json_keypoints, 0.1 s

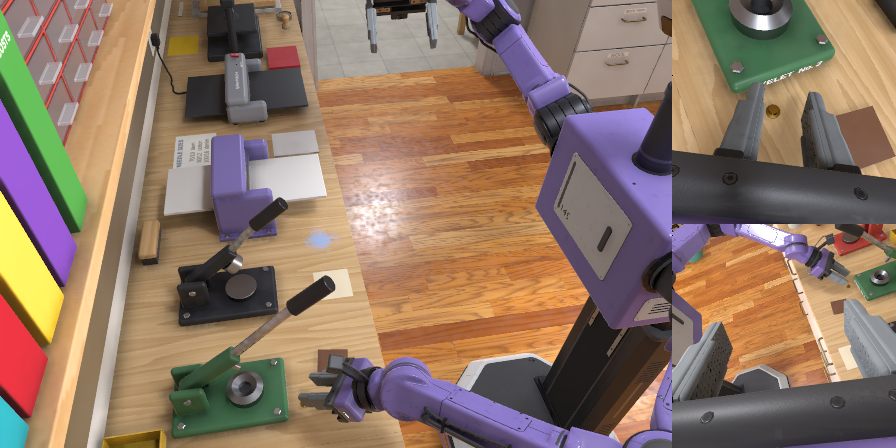R 437 -244 501, 10 87 -49, 98 -16 -8, 94. L 667 157 58, 67 -43 -61, -54 -84 0, 33. Camera 690 621 933, -10 -70 -70, -99 16 -1
{"right": {"points": [424.5, -348.5, 559.8, 380.7, -235.3, 505.8, 492.9, -253.4, 497.1]}, "left": {"points": [587.3, 208.2, 130.9, 652.9, 134.6, 57.6, 681.5, 179.2, 57.6]}}

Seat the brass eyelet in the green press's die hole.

{"right": {"points": [424.7, -348.4, 559.8, 380.8, -235.3, 505.8, 493.1, -253.4, 497.1]}, "left": {"points": [602.1, 204.8, 107.8, 669.1, 133.3, 34.4, 695.0, 173.7, 34.4]}}
